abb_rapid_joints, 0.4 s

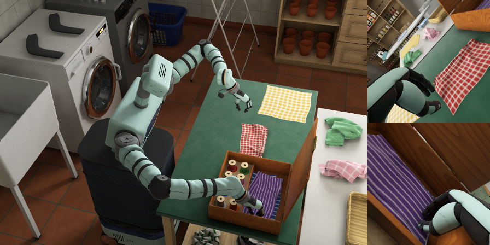R joints 107 69 -97 84 -120 52 -142, 705 -273 26, 3 1 -100, 100 0 3, 10, tips 13 28 104, 17 51 105, 3 51 106. L joints 95 89 -61 126 98 -88 90, 539 246 122, 0 0 -100, -100 0 0, 19, tips 13 -23 104, 18 -55 105, 4 -56 105. Torso joints 112. Base. Camera 800 -1304 1550, -25 67 -69, 95 30 -5
T_ROB_R: MoveAbsJ [107.5,68.6,-96.8,84.0,-120.0,51.7,-141.7], vmax, fine, tool0;
T_ROB_R: g_MoveTo 9.9;
T_ROB_R: Set_thumb [12.9,28.4,104.4];
T_ROB_R: Set_index [17.3,50.9,105.0];
T_ROB_R: Set_middle [3.2,50.9,105.5];
T_ROB_L: MoveAbsJ [94.8,89.1,-61.0,125.6,97.7,-88.0,90.4], vmax, fine, tool0;
T_ROB_L: g_MoveTo 19.3;
T_ROB_L: Set_thumb [12.7,-23.4,104.2];
T_ROB_L: Set_index [17.7,-55.0,105.0];
T_ROB_L: Set_middle [3.6,-55.5,105.4];
Set_torso [112.1];
Set_base [0.0,0.0,0.0];

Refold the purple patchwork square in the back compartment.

T_ROB_R: MoveAbsJ [108.2,68.9,-96.8,84.4,-119.9,52.5,-142.1], vmax, fine, tool0;
T_ROB_R: g_MoveTo 12.1;
T_ROB_R: Set_thumb [12.2,24.8,104.3];
T_ROB_R: Set_index [17.3,52.9,105.0];
T_ROB_R: Set_middle [3.7,52.5,104.5];
T_ROB_L: g_MoveTo 19.8;
T_ROB_L: Set_thumb [12.5,-22.7,104.1];
T_ROB_L: Set_middle [3.3,-56.2,105.3];
Set_base [0.0,0.2,0.0];
